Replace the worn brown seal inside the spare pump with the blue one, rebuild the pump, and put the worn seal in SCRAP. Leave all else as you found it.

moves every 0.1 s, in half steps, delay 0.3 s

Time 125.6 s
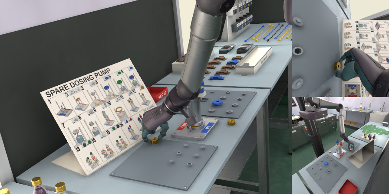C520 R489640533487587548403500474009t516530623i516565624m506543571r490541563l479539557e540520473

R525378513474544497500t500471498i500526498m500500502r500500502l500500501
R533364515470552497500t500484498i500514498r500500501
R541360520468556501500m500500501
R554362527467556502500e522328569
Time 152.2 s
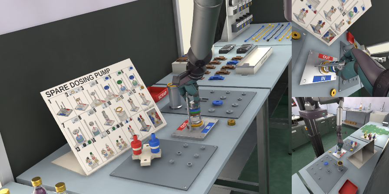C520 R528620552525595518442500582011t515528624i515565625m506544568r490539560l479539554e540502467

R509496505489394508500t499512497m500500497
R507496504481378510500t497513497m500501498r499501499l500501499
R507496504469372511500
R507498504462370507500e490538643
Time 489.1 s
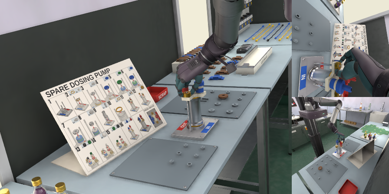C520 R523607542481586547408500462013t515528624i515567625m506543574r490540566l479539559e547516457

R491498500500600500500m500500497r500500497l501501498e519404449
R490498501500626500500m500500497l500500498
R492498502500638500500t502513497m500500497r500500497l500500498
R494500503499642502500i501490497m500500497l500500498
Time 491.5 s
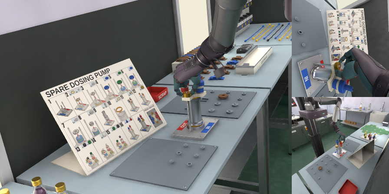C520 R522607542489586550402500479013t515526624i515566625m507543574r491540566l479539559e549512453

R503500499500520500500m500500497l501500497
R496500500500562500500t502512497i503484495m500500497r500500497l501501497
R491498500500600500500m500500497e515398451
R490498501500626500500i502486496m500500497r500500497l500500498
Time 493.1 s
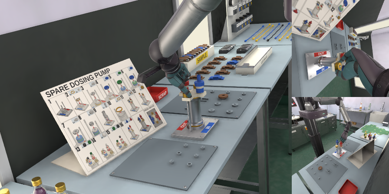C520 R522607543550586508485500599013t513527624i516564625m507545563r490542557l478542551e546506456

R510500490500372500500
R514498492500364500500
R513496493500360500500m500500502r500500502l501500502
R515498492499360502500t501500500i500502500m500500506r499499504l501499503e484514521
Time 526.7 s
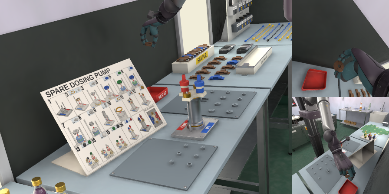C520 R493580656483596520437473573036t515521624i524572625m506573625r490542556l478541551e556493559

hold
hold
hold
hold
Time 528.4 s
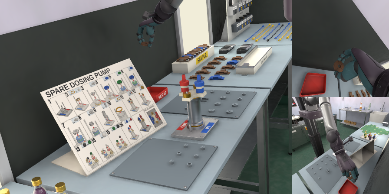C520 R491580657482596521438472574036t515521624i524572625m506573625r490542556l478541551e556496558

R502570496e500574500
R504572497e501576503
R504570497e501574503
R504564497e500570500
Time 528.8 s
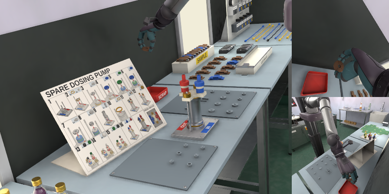C520 R491588657482596521438472574036t515521624i524572625m506573625r490542556l478541551e556505558

R504560497e500566500
R504560497e500566500
R504560497e500566500
R504558497e500564500
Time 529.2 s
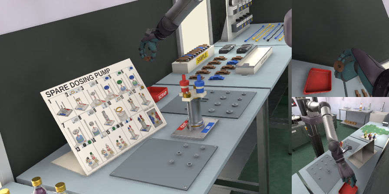C520 R491599657482596521438472574036t515521624i524572625m506573625r490542556l478541551e556514559

R504560497e500566500
R502560496e500566500
R504560497t502511498r500501499e500566500
R503558499e500566500
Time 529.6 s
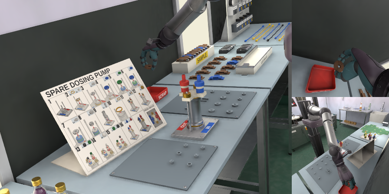C520 R491610657482596521438472574036t515521624i524572625m506573625r490542556l478541551e556526559

R503558499e501564498
R504556497e498564499
R502552496e499558497
R502540496e497548496
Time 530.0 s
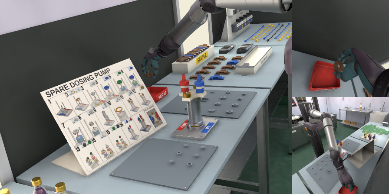C520 R491620657482596521438472574036t516521624i524572625m506573625r490543556l478541551e556536559

R502528496
Rt499511498
hold
hold
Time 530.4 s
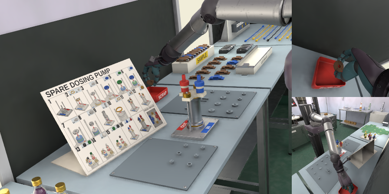C520 R491628657482596521438472574036t516521624i524572625m506573625r490543556l478541551e556544558

R501518498
R500536500
R498550499
R498554499
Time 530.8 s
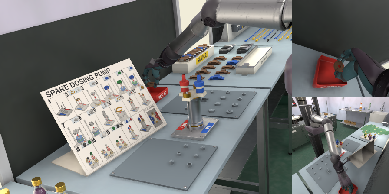C520 R491629656482596521438472574036t515521624i524572625m506573625r490543556l478541551e556544558

R498546499
R500536500
R501526498
R502520496
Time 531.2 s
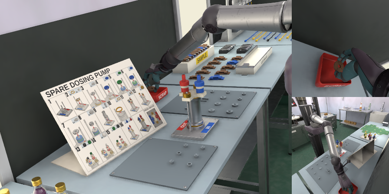C520 R491637657482596521438472574036t515521624i524572625m506573625r490543556l478541551e557553559

R502512496
hold
hold
hold
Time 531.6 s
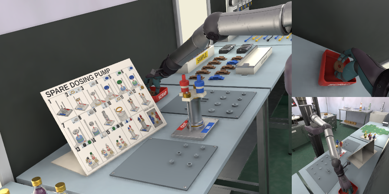C520 R490641657482596521438472574036t515521624i524572625m506573625r490543556l478541551e557557560

Rt501508499i499497500m500495499
Rt500503500i500499500m500498500
Rt500499500i500501500m500501500
Rt500496500i500503500m500503500
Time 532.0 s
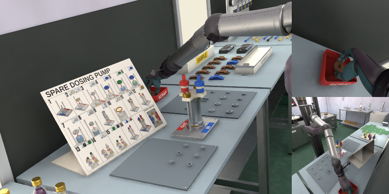C520 R490641657482596521438472574037t515521624i524572625m506573625r490543556l478541551e557557560

Rt500495500i500504500m500504500
hold
R504502497
Rt500494501
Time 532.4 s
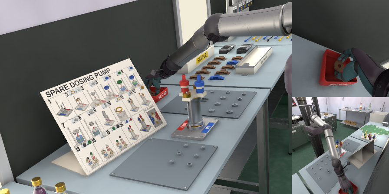C520 R490641657482596521438472574041t515520624i524576625m507577626r490543556l478541551e557558560

hold
Rt500493501
R504502497t500493500
R504492497
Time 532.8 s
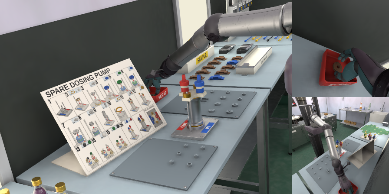C520 R490641657482596521439472574043t515519624i524577625m507578626r490543556l478541551e557558560

R504480497t500493500
R504460497
R502440496t501500500m500500499r500499501l500499501
R503428495t500503500r500499502l501498503
R507424492498500499500t500497500i500507500m500507500r500498506l501498505
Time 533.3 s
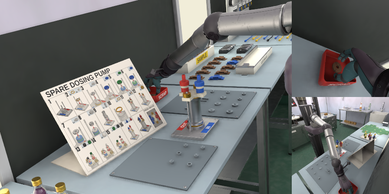C520 R490639657482596521438472574051t514512624i524577625m507578626r490543556l478541551e557555559

R511422488496500498500t500484500i500519500m500519500r500499504
R519418478496500495500t500475499i499525500m500527500
R530410466492500493500r500498503l500501503
R542400452490500490500i500510498r500498503l500500504
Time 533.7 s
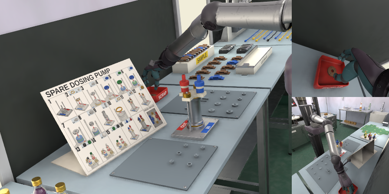C520 R491629656482596521438472574056t515511624i524581626m507582626r490541560l479539555e555547558

R548400446488500489500i500503499r500499503l500500503
R546406445488500489500e496402448
R540424456489500492500r500501501
R530444466490500492500r500501501
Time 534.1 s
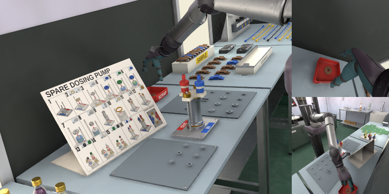C520 R496613650486598516437479575096t515488623i524605625m507606625r490539564l478539559e553528550

R519466481r500501501
hold
R505492496r500500501
hold
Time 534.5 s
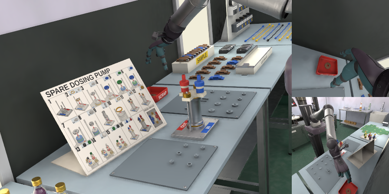C520 R501603644491599511437485576096t515488623i524606624m507606625r490540565l478539559e553517544

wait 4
R500500500
hold
hold
hold
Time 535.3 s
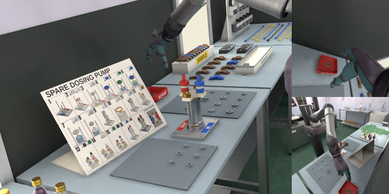C520 R502602643491599511436486576096t515488623i524606624m507606625r490540566l478539559e553516544

hold
hold
hold
hold
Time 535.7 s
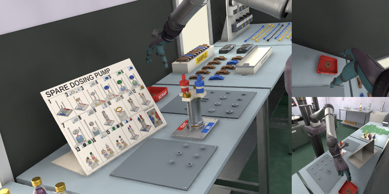C520 R501602644491599511436486576096t515488623i524606624m507606625r490540566l478539559e553517544

hold
hold
hold
hold
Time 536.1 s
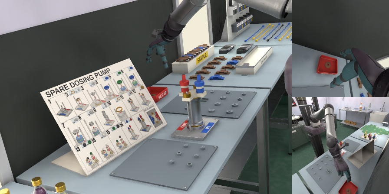C520 R501602644491599511436486576096t515488623i524606624m507606625r490540566l478539559e553517544

hold
hold
hold
hold
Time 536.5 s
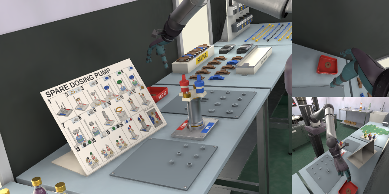C520 R501602644491599511436486576096t515488623i524606624m507606625r490540566l478539559e553517544

done
